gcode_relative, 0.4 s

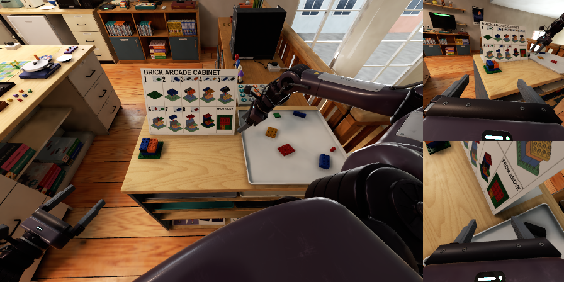R 495 -424 95, 38 30 -88, 64 -77 1, 79. L 461 199 130, 60 -78 -19, -79 -61 0, 110. Base. Head -31 51. Camera 119 -39 613, 54 -32 -78, -51 -86 0

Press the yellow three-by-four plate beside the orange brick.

T1 G91 G1 X-32.5 Y-89.4 Z-8.6 A0.3 B-0.1 C-4.0 S78.9
T2 G91 G1 X0.1 Y-0.3 Z0.0
